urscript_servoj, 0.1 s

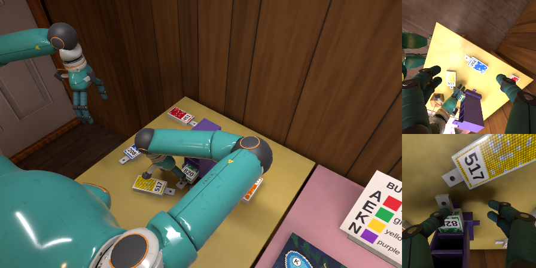R joints 106 42 -88 119 68 -84 24, 429 -40 49, 31 -7 -95, 17 98 -2, 71, tips 0 -45 145, 12 43 147, -12 42 147. L joints 104 83 -55 120 -67 97 82, 403 221 259, 3 -9 -100, 96 29 0, 102, tips 0 60 146, 12 -59 147, -12 -59 147. Torso joints 430. Base. Camera -21 -403 832, 61 34 -72, 49 -87 0
servoj([1.8537, 0.7268, -1.5390, 2.0821, 1.1854, -1.4677, 0.4131]) # right
rq_move(112) # right
set_thumb([0.000, -0.045, 0.145]) # right
set_index([0.012, 0.043, 0.147]) # right
set_middle([-0.012, 0.042, 0.147]) # right
servoj([1.8207, 1.4526, -0.9660, 2.0863, -1.1738, 1.6939, 1.4292]) # left
rq_move(48) # left
set_thumb([0.000, 0.060, 0.146]) # left
set_index([0.012, -0.059, 0.147]) # left
set_middle([-0.012, -0.059, 0.147]) # left
set_torso([0.430])
set_base([0.000, 0.000, 0.0000])

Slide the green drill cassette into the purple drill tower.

servoj([1.8377, 0.7476, -1.5466, 2.0705, 1.1559, -1.4348, 0.3786]) # right
set_thumb([0.000, -0.045, 0.146]) # right
set_middle([-0.012, 0.043, 0.147]) # right
servoj([1.8224, 1.4447, -0.9684, 2.0761, -1.1771, 1.6974, 1.4267]) # left
set_thumb([0.000, 0.060, 0.145]) # left
set_index([0.012, -0.059, 0.146]) # left
